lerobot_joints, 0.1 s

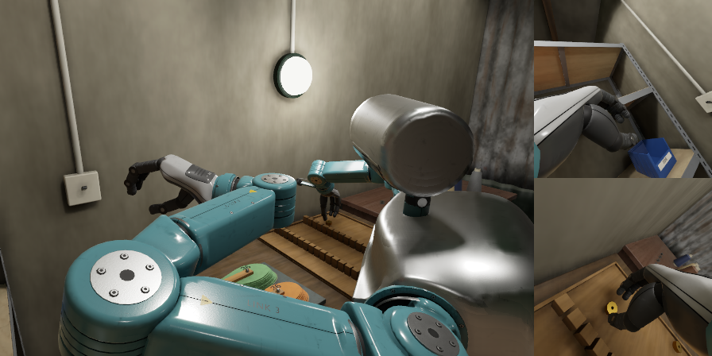R joints 93 86 -96 75 56 -87 104, 369 -720 46, -1 1 -100, -34 -94 0, 36, tips 15 22 124, 24 72 125, 7 73 125. L joints 120 33 -83 136 22 -115 100, 506 125 392, 83 5 -55, -53 -25 -81, 31, tips 15 -24 124, 24 -70 125, 6 -70 125. Torso joints 265. Base. Camera 101 594 614, 35 -89 -30, -93 -37 0
{"right_j1.pos": 93.3, "right_j2.pos": 85.6, "right_j3.pos": -95.6, "right_j4.pos": 75.1, "right_j5.pos": 56.3, "right_j6.pos": -86.9, "right_j7.pos": 103.8, "right_grip.pos": 37, "right_thumb_x.pos": 14.8, "right_thumb_y.pos": 21.6, "right_thumb_z.pos": 124.0, "right_index_x.pos": 23.7, "right_index_y.pos": 72.2, "right_index_z.pos": 125.1, "right_middle_x.pos": 6.8, "right_middle_y.pos": 72.9, "right_middle_z.pos": 125.0, "left_j1.pos": 120.0, "left_j2.pos": 32.8, "left_j3.pos": -83.2, "left_j4.pos": 135.8, "left_j5.pos": 22.1, "left_j6.pos": -115.0, "left_j7.pos": 99.8, "left_grip.pos": 33, "left_thumb_x.pos": 15.3, "left_thumb_y.pos": -23.8, "left_thumb_z.pos": 124.5, "left_index_x.pos": 23.8, "left_index_y.pos": -70.0, "left_index_z.pos": 125.4, "left_middle_x.pos": 6.4, "left_middle_y.pos": -70.2, "left_middle_z.pos": 125.0, "t1.pos": 265.2, "forward.pos": 0.0, "left.pos": 0.0, "turn_left.pos": 0.0}

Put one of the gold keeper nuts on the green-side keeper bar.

{"right_j1.pos": 91.1, "right_j2.pos": 85.1, "right_j3.pos": -96.6, "right_j4.pos": 75.0, "right_j5.pos": 56.7, "right_j6.pos": -84.3, "right_j7.pos": 105.8, "right_grip.pos": 30, "right_thumb_x.pos": 14.8, "right_thumb_y.pos": 26.6, "right_thumb_z.pos": 124.0, "right_index_x.pos": 23.7, "right_index_y.pos": 68.2, "right_index_z.pos": 125.1, "right_middle_x.pos": 6.8, "right_middle_y.pos": 67.9, "right_middle_z.pos": 125.0, "left_j1.pos": 120.0, "left_j2.pos": 32.8, "left_j3.pos": -83.3, "left_j4.pos": 135.8, "left_j5.pos": 22.1, "left_j6.pos": -115.0, "left_j7.pos": 99.8, "left_grip.pos": 33, "left_thumb_x.pos": 15.5, "left_thumb_y.pos": -23.4, "left_thumb_z.pos": 124.6, "left_index_x.pos": 23.9, "left_index_y.pos": -70.2, "left_index_z.pos": 125.5, "left_middle_x.pos": 6.4, "left_middle_y.pos": -70.5, "left_middle_z.pos": 125.1, "t1.pos": 265.2, "forward.pos": -0.1, "left.pos": 0.0, "turn_left.pos": 0.0}
